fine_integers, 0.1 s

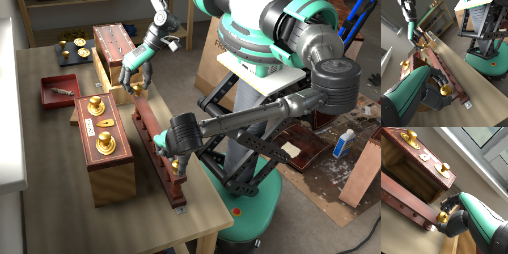R 444 -60 144, 0 0 -100, 99 -13 0, 31, tips 16 23 124, 24 71 126, 6 69 125, -10 42 56, -22 41 51. L 508 283 141, 0 1 -100, 31 95 1, 32, tips 15 -23 124, 24 -70 125, 6 -70 125, -10 -42 57, -22 -41 51. Camera 838 775 773, -45 -61 -65, -83 55 6
44401,-5953,14357,-23582,-20748,-8,3133,1611,2342,12435,2379,7097,12552,589,6852,12461,-1027,4247,5608,-2222,4120,5089,50784,28334,14068,-4909,-31016,-161,3196,1513,-2305,12428,2352,-6999,12461,559,-7003,12467,-999,-4180,5657,-2185,-4098,5140

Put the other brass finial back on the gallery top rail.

44303,-6021,14343,-17948,-25793,-134,3938,1542,1925,12431,2381,7308,12550,585,7463,12467,-1028,4102,6113,-2162,3970,5397,50765,28232,14180,2943,-31287,-44,3724,1549,-2042,12380,2349,-7170,12460,558,-7232,12471,-1004,-4026,6217,-2178,-3936,5605
